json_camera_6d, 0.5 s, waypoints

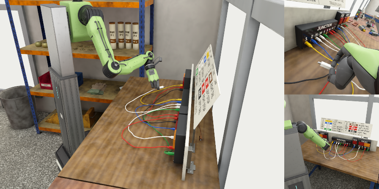R 103 -33 1484, 25 87 42, 6 42 -91, 0, tips 17 39 106, 19 56 108, 7 45 63, -10 43 55. Base. Camera 697, 0 -90 -44
{"arm": {"position": [0.103, -0.033, 1.484], "rotation": [0.967, -0.247, -0.055, 0.055, 0.417, -0.907], "gripper": 0.000, "thumb": [0.017, 0.039, 0.106], "index": [0.019, 0.056, 0.108], "middle": [0.007, 0.045, 0.063], "ring": [-0.010, 0.043, 0.055]}, "base": [0.000, 0.000, 0.000]}

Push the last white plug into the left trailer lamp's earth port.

{"arm": {"position": [0.187, -0.024, 1.533], "rotation": [0.944, -0.045, -0.326, -0.256, 0.521, -0.814], "gripper": 0.001, "thumb": [0.019, 0.048, 0.101], "index": [0.021, 0.047, 0.103], "middle": [0.007, 0.045, 0.063], "ring": [-0.010, 0.042, 0.056]}, "base": [0.000, 0.000, 0.000]}
